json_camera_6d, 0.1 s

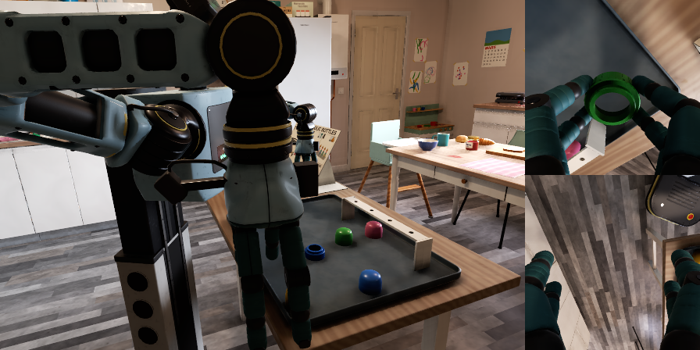R 4 110 320, 5 96 29, -16 -28 95, 112, tips 19 -66 131, 19 66 131, -19 66 131, -19 -66 131. L 160 -3 1169, 6 96 28, 44 -28 85, 37, tips 19 26 131, 19 -27 131, -19 -27 131, -19 27 131. Base. Camera 492, -5 -96 -29
{"right": {"position": [0.004, 0.110, 0.320], "rotation": [-0.986, 0.094, -0.139, -0.160, -0.278, 0.947], "gripper": 0.112, "thumb": [0.019, -0.066, 0.131], "index": [0.019, 0.066, 0.131], "middle": [-0.019, 0.066, 0.131], "ring": [-0.019, -0.066, 0.131]}, "left": {"position": [0.160, -0.003, 1.169], "rotation": [-0.895, -0.079, 0.440, 0.444, -0.279, 0.852], "gripper": 0.037, "thumb": [0.019, 0.026, 0.131], "index": [0.019, -0.027, 0.131], "middle": [-0.019, -0.027, 0.131], "ring": [-0.019, 0.027, 0.131]}, "base": [0.000, 0.000, 0.000]}

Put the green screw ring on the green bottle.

{"right": {"position": [0.003, 0.110, 0.320], "rotation": [-0.986, 0.094, -0.139, -0.160, -0.277, 0.947], "gripper": 0.112, "thumb": [0.019, -0.066, 0.131], "index": [0.019, 0.066, 0.131], "middle": [-0.019, 0.066, 0.131], "ring": [-0.019, -0.066, 0.131]}, "left": {"position": [0.132, -0.032, 1.228], "rotation": [-0.999, 0.053, -0.004, -0.019, -0.290, 0.957], "gripper": 0.022, "thumb": [0.018, 0.016, 0.128], "index": [0.019, -0.011, 0.127], "middle": [-0.019, -0.012, 0.127], "ring": [-0.019, 0.011, 0.127]}, "base": [0.000, 0.000, 0.000]}
